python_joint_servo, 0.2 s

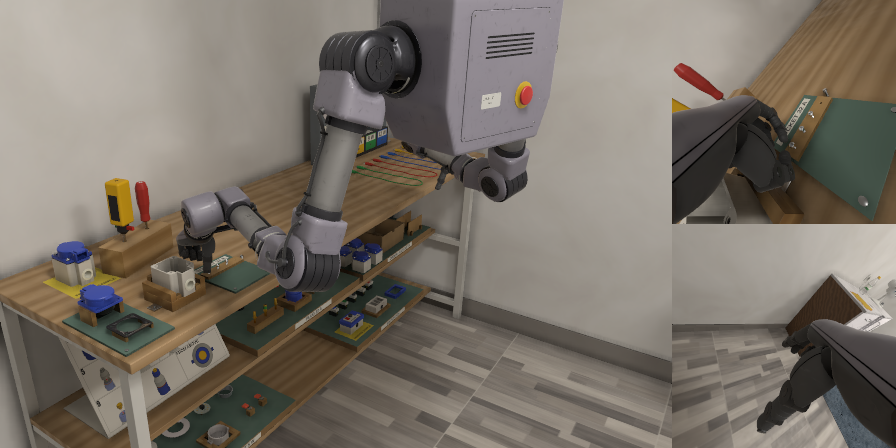R joints 9 15 93 -22 -115 110, 392 -467 872, 4 -2 -100, -50 -87 0, 96, tips 15 -12 123, 26 105 124, 5 106 125, -16 106 122, -40 102 103. L joints -6 19 105 27 -58 -11, 459 332 811, 6 -3 -100, -97 25 -6, 4, tips 15 -33 108, 22 -60 110, 5 -43 74, -11 -40 66, -27 -37 59. Torso joints 499. Base. Camera -721 856 1455, 73 -56 -39, -61 -79 1
right.servo_j([0.153, 0.254, 1.620, -0.381, -2.010, 1.912])
right.gripper.move(0.096)
right.move_thumb(0.015, -0.012, 0.123)
right.move_index(0.026, 0.105, 0.124)
right.move_middle(0.005, 0.106, 0.125)
right.move_ring(-0.016, 0.106, 0.122)
right.move_little(-0.040, 0.102, 0.103)
left.servo_j([-0.109, 0.326, 1.832, 0.474, -1.013, -0.198])
left.gripper.move(0.004)
left.move_thumb(0.015, -0.033, 0.108)
left.move_index(0.022, -0.060, 0.110)
left.move_middle(0.005, -0.043, 0.074)
left.move_ring(-0.011, -0.040, 0.066)
left.move_little(-0.027, -0.037, 0.059)
torso.move(0.499)
base.move(0.000, 0.000, 0.000)

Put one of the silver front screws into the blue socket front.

left.servo_j([-0.089, 0.296, 1.793, 0.460, -1.001, -0.222])
left.move_thumb(0.016, -0.033, 0.108)
left.move_middle(0.005, -0.044, 0.074)
left.move_little(-0.027, -0.038, 0.060)
